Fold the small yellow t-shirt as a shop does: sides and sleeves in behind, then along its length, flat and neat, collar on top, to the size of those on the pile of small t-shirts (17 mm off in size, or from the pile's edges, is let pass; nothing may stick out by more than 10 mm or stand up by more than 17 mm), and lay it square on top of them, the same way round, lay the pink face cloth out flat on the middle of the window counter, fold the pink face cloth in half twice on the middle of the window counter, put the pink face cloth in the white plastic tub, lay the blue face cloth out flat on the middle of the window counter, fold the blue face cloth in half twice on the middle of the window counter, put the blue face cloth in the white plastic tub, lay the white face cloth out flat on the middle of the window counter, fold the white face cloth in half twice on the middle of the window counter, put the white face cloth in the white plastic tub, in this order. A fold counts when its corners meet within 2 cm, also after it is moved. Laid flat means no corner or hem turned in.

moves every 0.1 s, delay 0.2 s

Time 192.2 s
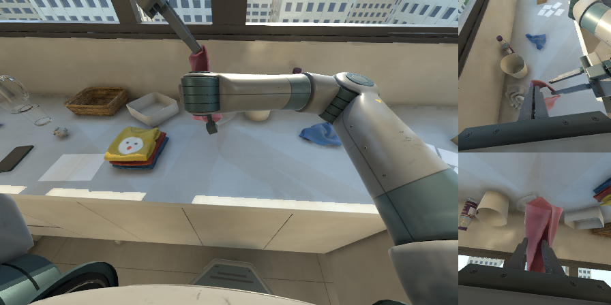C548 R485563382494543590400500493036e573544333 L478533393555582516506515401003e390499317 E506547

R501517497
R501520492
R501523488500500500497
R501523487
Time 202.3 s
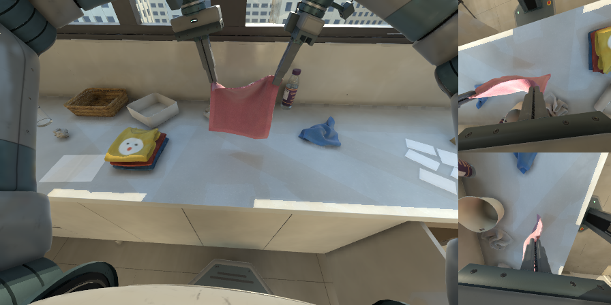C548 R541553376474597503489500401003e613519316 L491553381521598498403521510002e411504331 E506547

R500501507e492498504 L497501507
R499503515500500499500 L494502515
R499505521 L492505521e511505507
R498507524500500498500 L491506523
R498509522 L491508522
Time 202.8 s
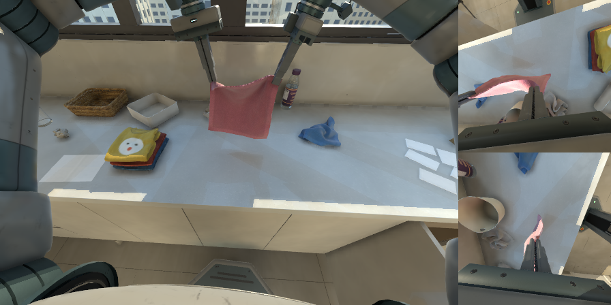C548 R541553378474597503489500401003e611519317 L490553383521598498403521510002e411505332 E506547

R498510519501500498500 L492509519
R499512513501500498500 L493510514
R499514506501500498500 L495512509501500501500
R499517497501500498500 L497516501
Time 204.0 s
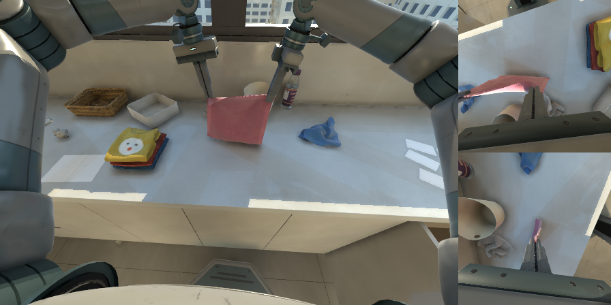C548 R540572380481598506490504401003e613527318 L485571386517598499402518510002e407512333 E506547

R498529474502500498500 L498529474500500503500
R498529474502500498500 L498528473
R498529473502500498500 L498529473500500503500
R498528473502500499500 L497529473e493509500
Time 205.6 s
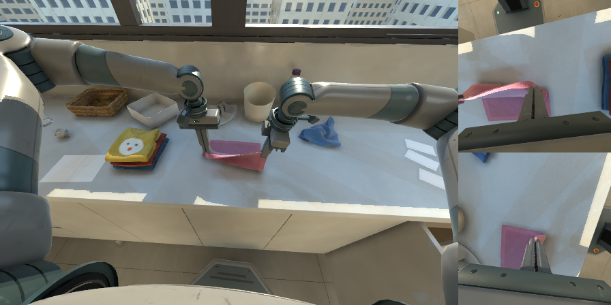C548 R536610346491598519490518402003e625543314 L482610352506600500401506510002e397523332 E506547

R498518477502501498500 L498518477500500502500
R498516478 L498516478500500502500
R498515479502500499500 L498515479500500502500e507505504
R498514480502500499500 L498513479500500502500e505503503
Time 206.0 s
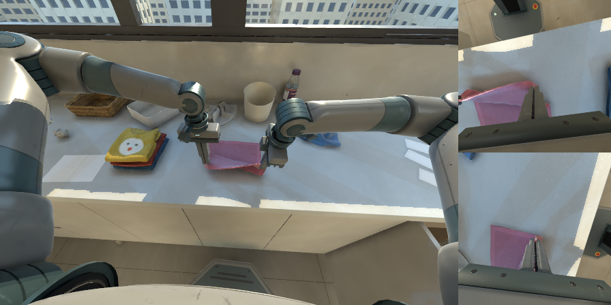C548 R536617338493597522490521403003e624547314 L481617344503600500401503510002e398526334 E506547

R498512481 L498512481500500502500e505502503
R498510482501500499500 L498510482
R498509485501500499500 L499509484
R499506489 L499506489500500501500
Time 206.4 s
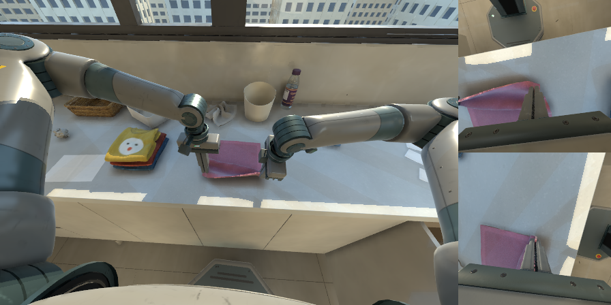C548 R535622332495597524490523403003e623550315 L480622337501600500401501510002e399526334 E506547

hold
hold
hold
hold
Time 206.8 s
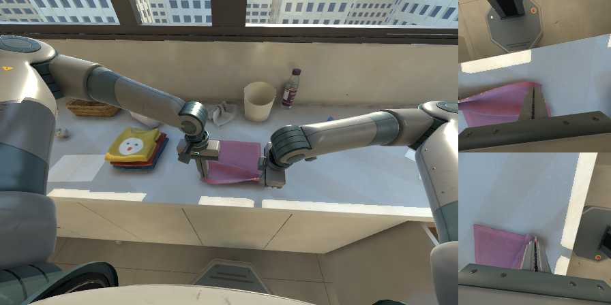C548 R534625328495597525490524403003e622552316 L480625333500600500401500510002e400527335 E506547

L500499499
hold
L499500500
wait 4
R499500496499500500500 L500499495
R498500494498500500500 L499500491
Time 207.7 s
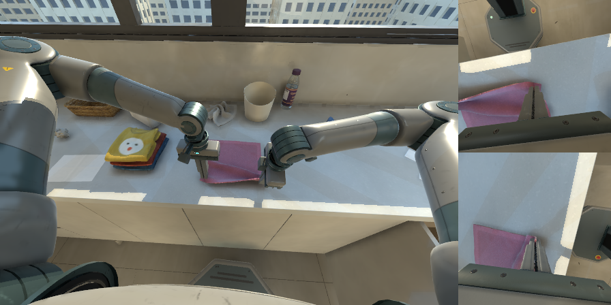C548 R535625328495597524490524403003e622552316 L479625334500600500401500510002e400528335 E506547

R497501491497500500500 L499501487
R497501490495500499500e496498503 L499502486
R497502491494500499500e495498503 L499503487
R498502492494500499500e498499502 L499504490
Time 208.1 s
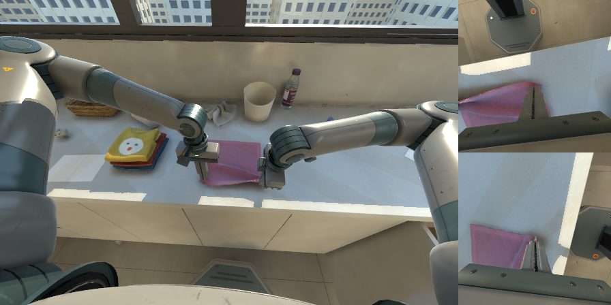C548 R534625326495597522490521403003e621552317 L479625331500600500401500510002e400528335 E506547

R498502494495500500500e498500501 L499505494
R499502495 L500506496
R499502497 L500505497
L500504498
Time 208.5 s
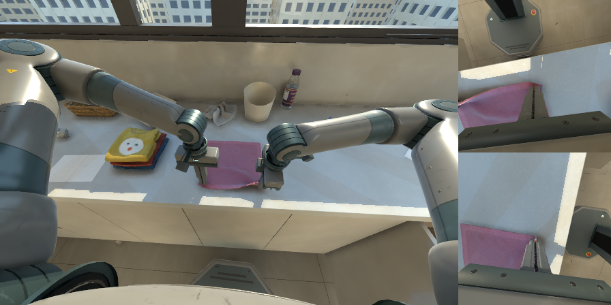C548 R533626324496599515490515402003e620552317 L479627328500600500401500510002e400528336 E506547

R500501499 L500504498
hold
hold
hold
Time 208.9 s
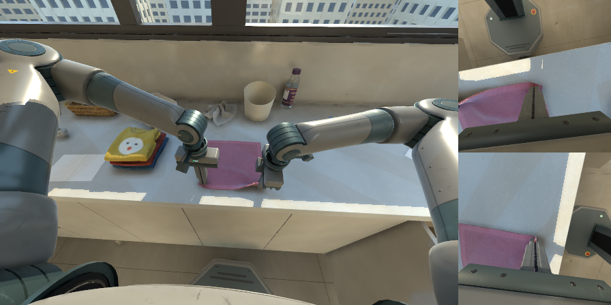C548 R533626323496599515490514402003e620551318 L479627328500600500401500510002e400529336 E506547

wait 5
R499498495500500500517 L498503498499500500510
R499497492500500500529 L496503498499500500514
R498497490499500500500 L495502499
R499496491498500500503 L494501499500500500508
R499496492496500500500 L494501500
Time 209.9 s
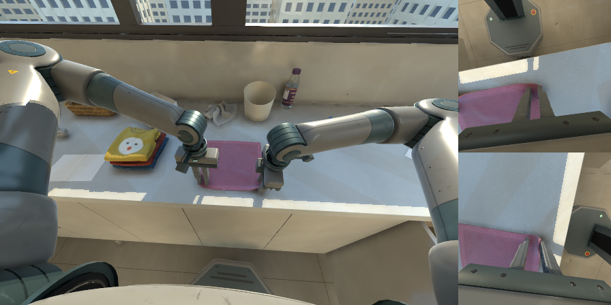C548 R533626322496599515490514402032e619551318 L478627328500600500401500510016e400529336 E506547

R499496493496500500503 L494501500500500499507
R499496494495500500500 L494501500
R499496495495500501504 L494501500500500500507
R500496495495500501500 L494501499500500500500
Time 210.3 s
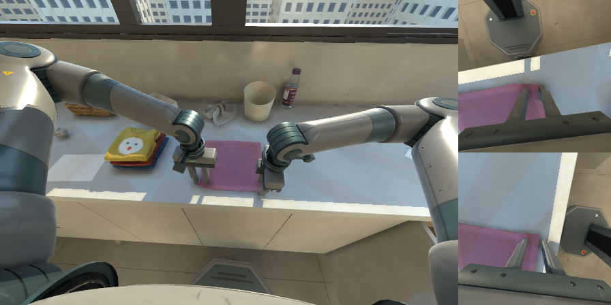C548 R533625320496599511490511401038e619551318 L477627328501600500401501510031e397530335 E506547

R500496496495500501503 L495501499500500500506
R500496497495500500500 L494501499
R500496498495500500500 L495499500500501500500
R500493499 L496488501500504501500
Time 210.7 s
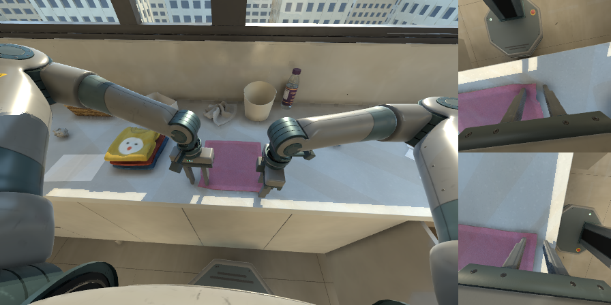C548 R532624318495600506490505401045e620550317 L475628328502600500401502510045e395530333 E506547

R500491501498500499500 L498476503500507501495e500482496
R501487502499500498500 L501467505500510501500
R501485503499500498496 L501466505500512501500
R500484505500500497500 L501474507500515501500
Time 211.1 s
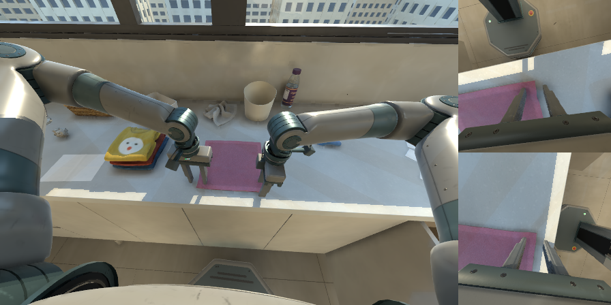C548 R532622318495600501490500401045e620549317 L474625329501600499401501514043e393528332 E506547

R500484506 L501481508501516501500
R501486508500500497500 L501487510501518501500
R501488509 L502489510500519500500
R501489510 L502490511500521500500
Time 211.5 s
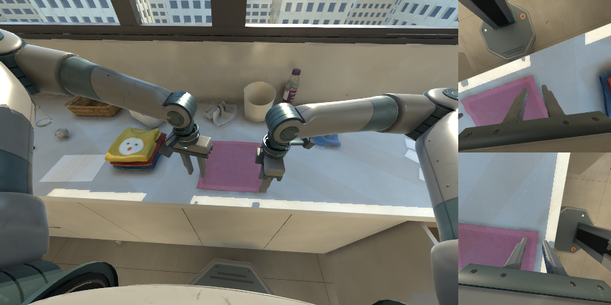C548 R532618320498600500490500401041e618546318 L474616331500600500404500530040e393523330 E506547

R501490511500500499497 L501490512500522500497
R502490513 L501491513500522500500e502497500
R502491515 L501491515500523500500
R502491517 L502491516500523500500
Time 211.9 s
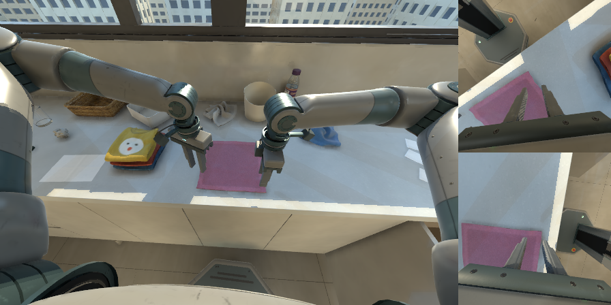C548 R533614324500600500490500401038e617543319 L474612335500600500414500551037e393522330 E506547

R502491518 L502492516501524500500
R501491519 L501492517501524500500
R501492520501500500497 L501493517501525500497
R501493521 L500494518500524500500
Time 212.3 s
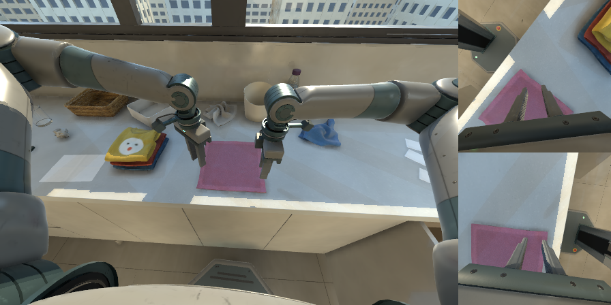C548 R534611329500600500490500401038e617541319 L475610341500600499431500572037e393521330 E506547

R502493522 L500495518500524500500
R502494523 L500496519500523500500
R502495523 L500496519501523500500e505502503
R502496523 L500497518501522500500
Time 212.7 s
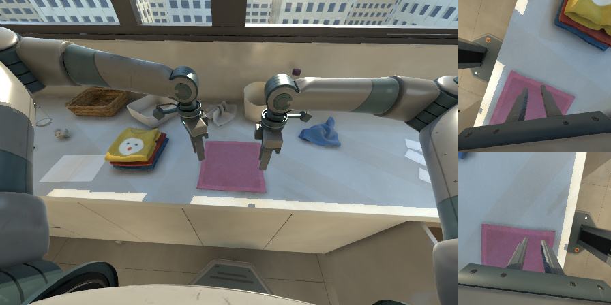C548 R534609337500600500490500401035e617540319 L475608347500600500455500589034e394522331 E506547

R502496523500500501497 L500497518501521500500
R502496522500500501497 L500498517500519500500
R502497521 L500498517500518500500
R502498520 L500499516500516500500
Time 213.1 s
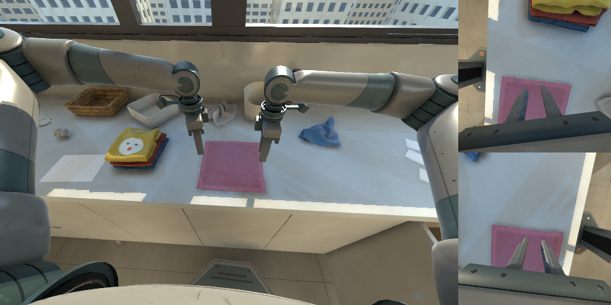C548 R535607345500600500490500401032e615540319 L475607354500600500479500598034e395523331 E506547

R502498519e494498503 L500499515501515500500
R502499517 L500499513501514500500
R501499515 L499498511501512500500
R501499509 L499498507500508500500
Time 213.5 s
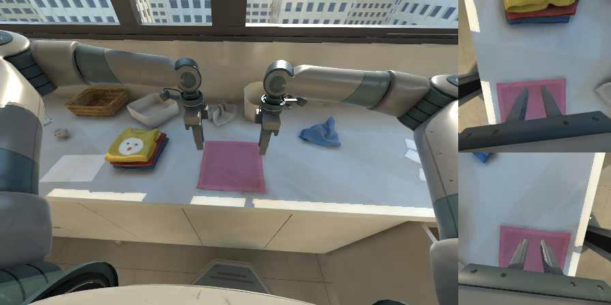C548 R535607352500600500490499401032e614540320 L475607359500600499499501600034e396525332 E506547

L500499503
hold
hold
R500499499
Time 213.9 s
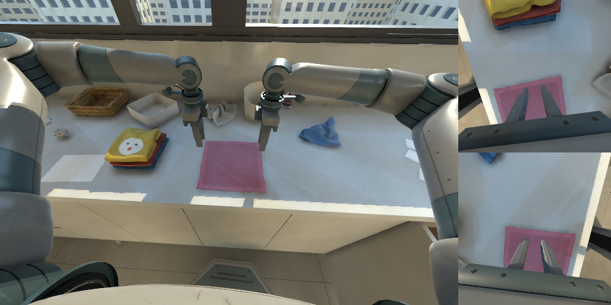C548 R536607356500600500490500401032e613540321 L475607363500600500510500599034e396526333 E506547

L500499499
E492498
E471493
E438486
E404479
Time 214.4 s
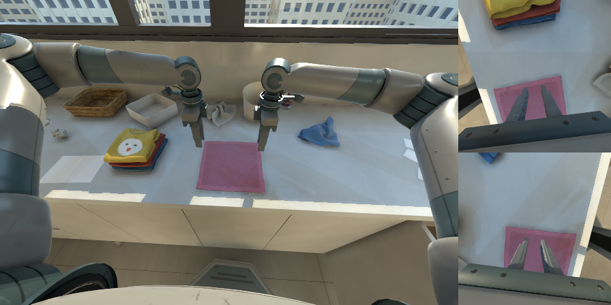C548 R534607357500600500491500400032e612540322 L473607362500600500509500600034e395526331 E505547

E377473
E363470
E364469
E379473
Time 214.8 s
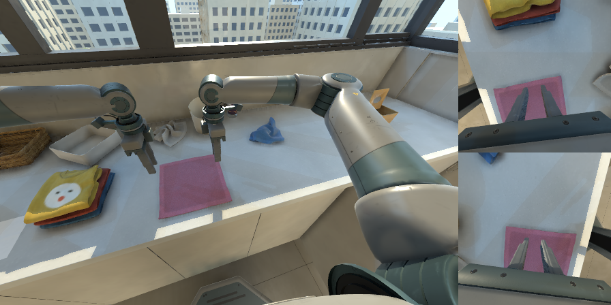C543 R482609358500600500531500405032e567542356 L423609339500600500469500595034e364528280 E482542

E407479
E443487
hold
R501499500
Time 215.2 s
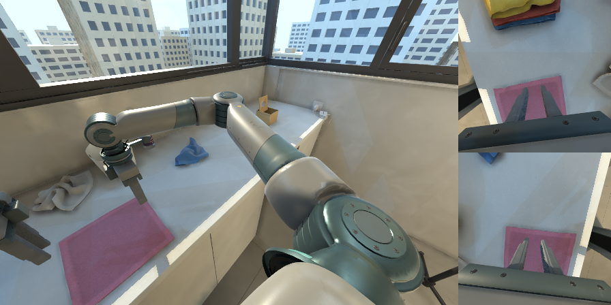C536 R423611331500600500572500431032e498544370 L380611287500600500428500569034e356530206 E454536

hold
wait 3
E501501
E516504
E544510
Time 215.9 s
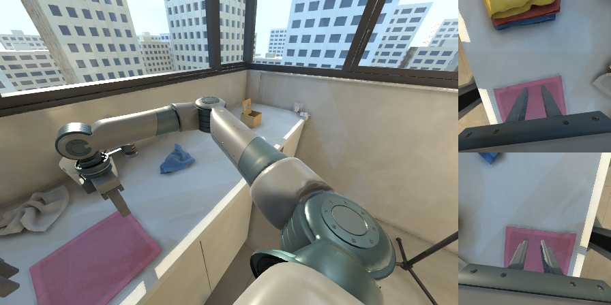C535 R416611326500600500577500436032e490544369 L377611279500600500424500565034e357530197 E450535

E579518
E611525
E632529
E639531
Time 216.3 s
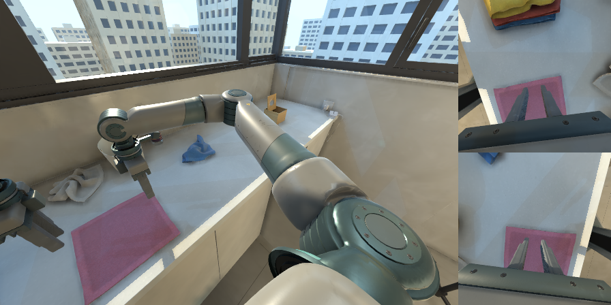C538 R438610341500600500562500422032e518543370 L390610304500600500438500579034e354529227 E462538

E631529
E609525
E575517
hold
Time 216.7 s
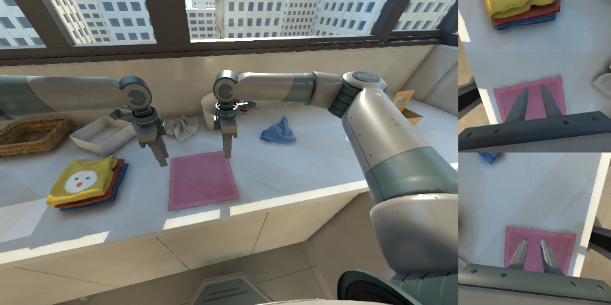C545 R510607360500600500510500400032e593541340 L449608354500600500491500600034e378527309 E494545

hold
hold
hold
hold
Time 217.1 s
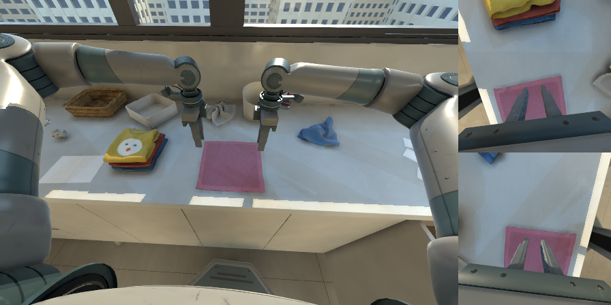C548 R535607357500600500490500400032e613540321 L474607363500600500510500600034e396526332 E506547

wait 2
R500500485 L501500484500500500497
R499501470 L502500469e496496497
R499503456 L502502453501499500500e493495495
R499505448500499500497 L503504446e495496496
R499509446 L503509444500498500500e497500498
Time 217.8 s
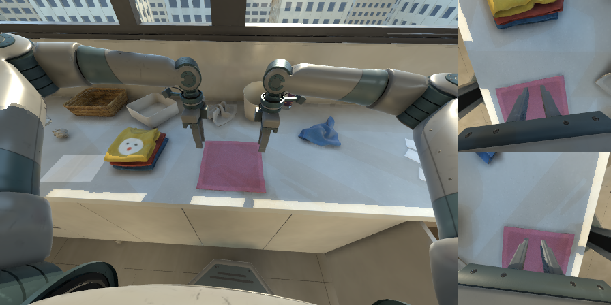C548 R535607353500600500490500401032e614540320 L475607359500600500510500599031e395525332 E506548

R499514447499498500500 L503513445e499503500
R499519453499498500500 L502518450499498500500e500506502
R499522459499498500500 L502522456499498500497
R499524468 L501524466
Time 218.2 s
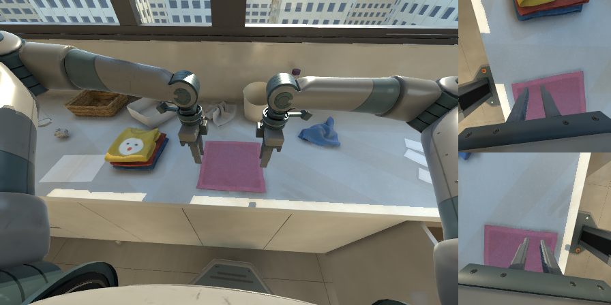C548 R535610336500600501491501400029e618541318 L476610341500600501508499600031e393524331 E506548

R500526477500498500500 L501526475
R500530486 L501529485500499500500
R500531493 L501531492
R500527497 L500528497
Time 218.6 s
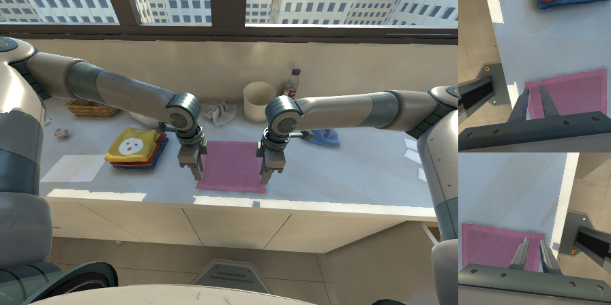C548 R534618324500600500493500400029e619546318 L476618329500600500507500600028e395528333 E506548

R500520499 L500521499
R500511499 L500512499
R500505499500500500497
hold
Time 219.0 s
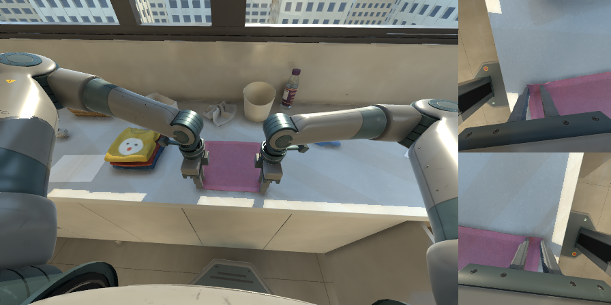C548 R534627323500600500494500400029e619553318 L476627327500600500506500600028e396535334 E506548

hold
hold
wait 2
R501501500500500500496 L500502500499500500496
R501501501 L500502501
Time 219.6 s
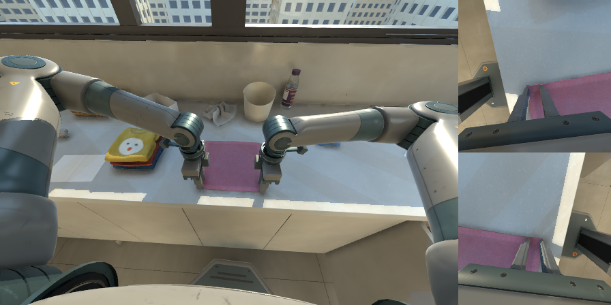C548 R534628323500600500494500400026e619553318 L476628327500600501506499600028e396535335 E506548

R501501502500500500496 L500502502499500500496
R501501503500500499496 L500501503500500500500
R500501503 L500501504500500500496
R500501503500500500496 L500502504
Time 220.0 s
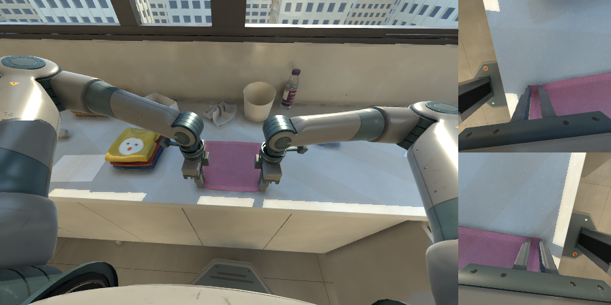C548 R534628324499600500494500400019e619553319 L476628328500600500506500600020e396536335 E506548

R500501503 L500502504500500500496
R501501503500500500496 L500502503
R501501503 L500501503500500500497
R501501503500500500497 L500502503
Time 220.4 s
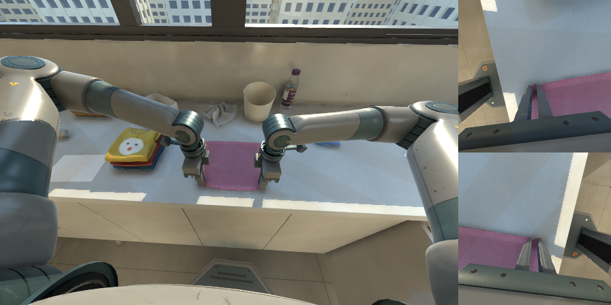C548 R534628325500600500494500400011e619553319 L476628329500600500506500600013e396536335 E506548

L499502502500500500497
R501501501500500500497
L499502500500500501497
hold
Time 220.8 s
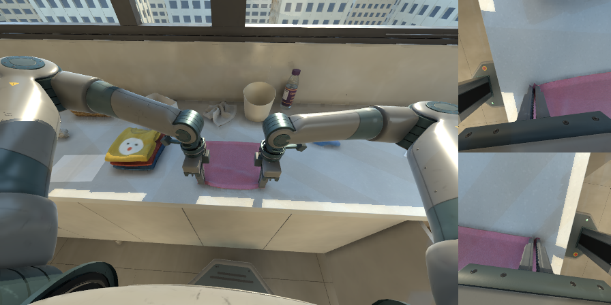C548 R534628326499600500494500400004e619553319 L476628330500600500506500600006e396536335 E506548

hold
hold
R500497502 L500497502
R500492504 L500492504500500500505e501493499
R501487506499500500500 L500487506499500500500
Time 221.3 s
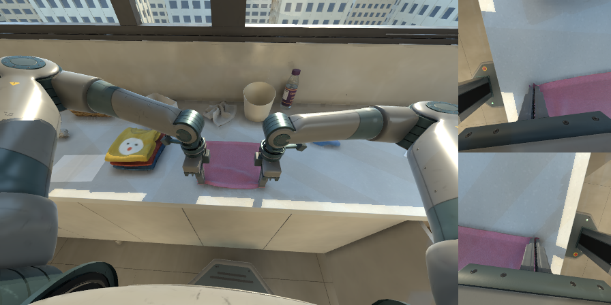C548 R534628326499600500494500400004e619553319 L476628330500600500506500600003e396536335 E506548

R501483507 L500483507
R501481508499500500500 L500480508
R501480509 L500480510499500500500
R501480511499500500500e499485500 L501479512
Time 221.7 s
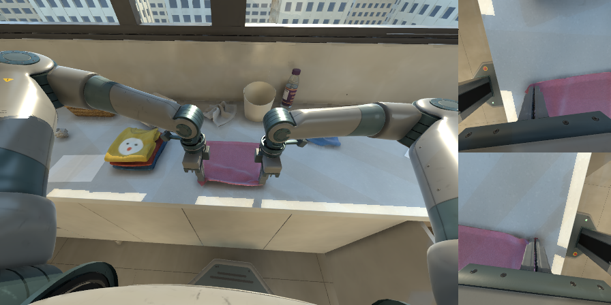C548 R535625327500600499494499400003e619551318 L476625332500600499506501600003e396533334 E506548

R501480513498500500500 L501479514e501490498
R501479515 L501478515498500500500e501489498
R501478516498500500500 L501477517498500500500
R501479518497500500500 L501478519497500500500
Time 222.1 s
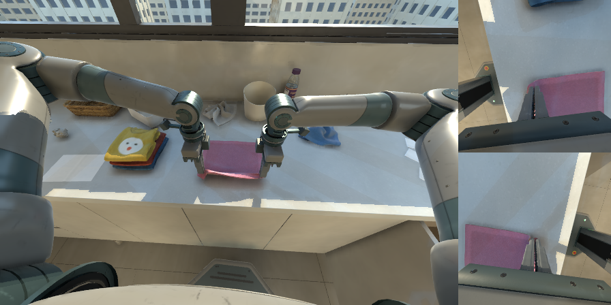C548 R535618331500600498494498400003e619545318 L477618336500600498506502600003e395529333 E506548

R501479521497500500500 L501479521497500500500
R501481523496500500500 L501482523496500501500
R501485525495500500500 L501485525496500500500
R502488526494500500500 L502488527494500500500
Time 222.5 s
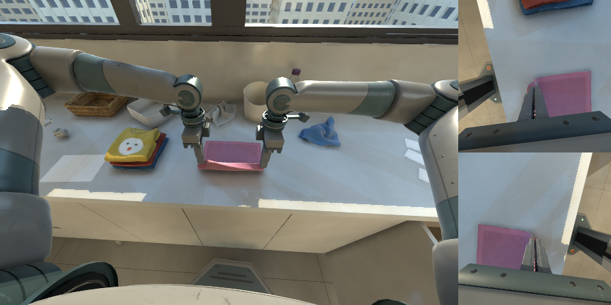C548 R535612338500600495494495400003e617542319 L477611342500600494506506600003e395526332 E506548

R502491528493500501500 L502491529493500500500
R502495528492500501500 L502495529492500501500e518505510
R502500528491500500500 L501500529491500501500e520508511
R502506526491500500500 L501506528491500501500e521512512
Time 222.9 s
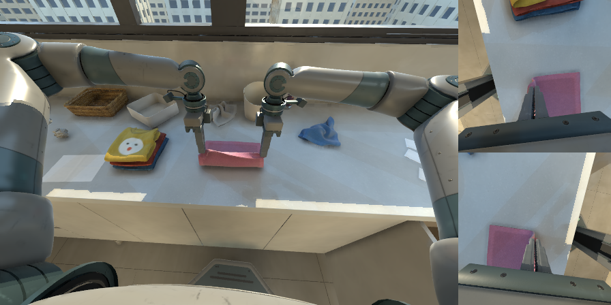C548 R536607347499599488494488401003e614541320 L478607352500599487506513599003e398526334 E506548

R502511525491500500500 L501511526491500501500e523516513
R502515524492500500500 L501515524492500500500e523518513
R501517523492500500500 L501517523492500500500
R502516521492501500500 L501517522492500500500
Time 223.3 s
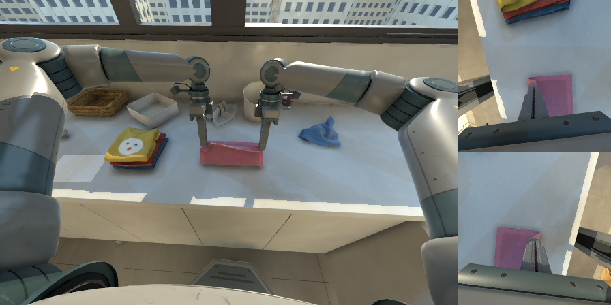C548 R537608356499597477495477403003e608543324 L478608361499597476506524597003e405529337 E506548

R501516520492500501500 L501516521492500501500
R502516518492500501500 L501516519492500501500
R501515517493500500500 L501516517493500501500
R501515515494500500500 L501516515494500501500
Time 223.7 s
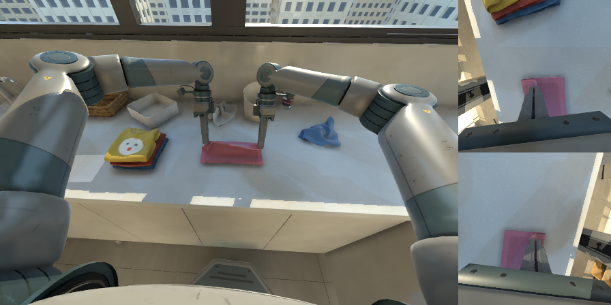C548 R537614364498594467494466406003e600548327 L478614369498594466506534594003e412536341 E506548

R501514514495500500500 L501515514495500500500
R501514512495500500500 L501514513495500500500
R501513510496500500500 L501513511496500500500
R501512509496500500500 L501512510496500501500
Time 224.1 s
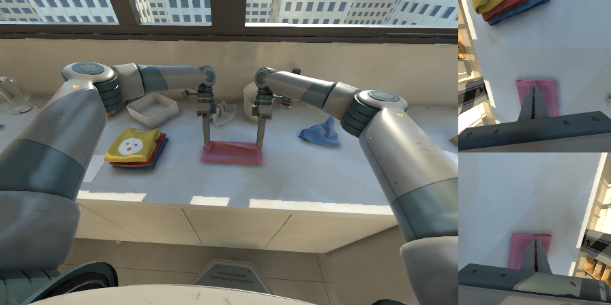C548 R537620370497591459495459409003e591553330 L479620375498591459505541591003e420542344 E506548

R501510508497500500500 L500511508497500501500
R501507505 L500507505
hold
L500501499
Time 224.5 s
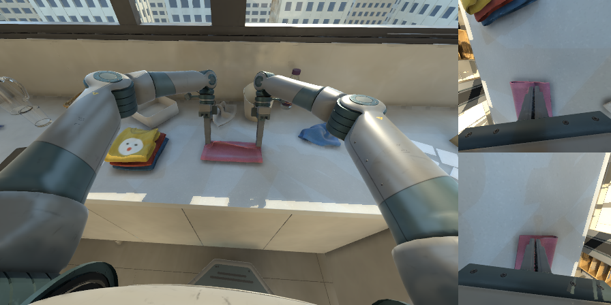C548 R538624374497589454495454412003e583556331 L479624379498589454505546589003e427547345 E506548

R500499498
hold
hold
R501499501504500500507 L500498501503500500510
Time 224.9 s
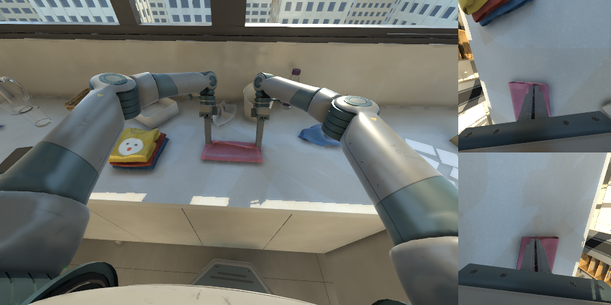C548 R538625374497588453495453412003e582557332 L479625380497589454505547588003e428548345 E506548

R501498503508500499517 L500497503507500500517
R501497504511500499500 L500497504511500499500e489487499
R500496504512500499510 L501497504512500499510e486487497
R500497505512500500500 L501497505512500499500
